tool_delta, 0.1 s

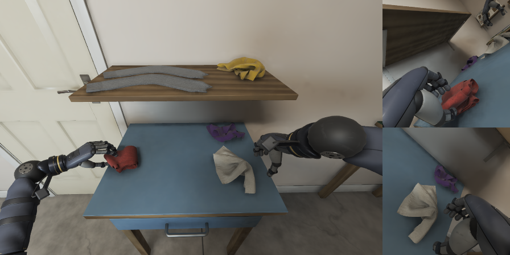R 225 367 294, 0 100 0, -9 0 100, 61, tips 15 9 125, 21 85 126, 4 85 125, -12 85 122, -28 87 109. L -320 461 387, 59 69 41, -60 72 -35, 36, tips 15 -21 124, 21 -72 125, 4 -72 125, -13 -72 121, -28 -74 109. Base. Head 0 38. Camera 1308, 0 62 79, 100 0 0

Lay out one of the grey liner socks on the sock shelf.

R500500500500500500501t500500500i500500500m500500500r500500500l500500500 L500504496500500500499t500501500m500499501r500501500l500500500 B500500500 E500500
